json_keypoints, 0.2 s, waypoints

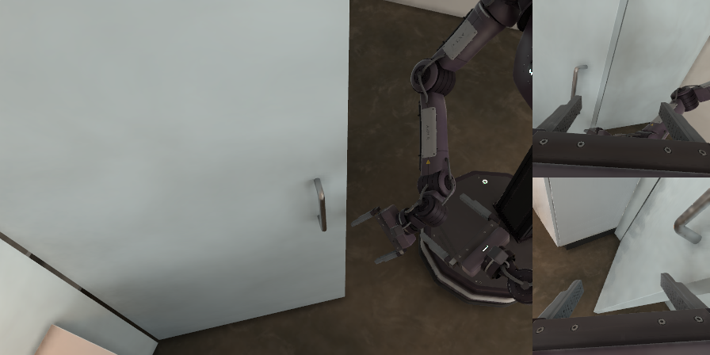R 583 51 877, 73 -17 -66, 18 -89 42, 110. L 475 177 1201, 29 -95 -12, -93 -31 20, 110. Camera 880 523 2344, -7 -47 -88, -92 36 -12
{"right": {"points": [495.4, 71.5, 957.1, 571.5, 109.0, 850.1, 594.4, -6.7, 904.9]}, "left": {"points": [440.4, 290.6, 1215.9, 414.3, 156.6, 1214.3, 535.3, 196.5, 1188.3]}}

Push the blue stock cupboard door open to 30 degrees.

{"right": {"points": [533.4, 73.7, 933.9, 607.6, 105.5, 823.9, 629.8, -8.2, 882.8]}, "left": {"points": [440.7, 290.2, 1215.8, 414.7, 156.3, 1214.1, 535.7, 196.2, 1188.3]}}
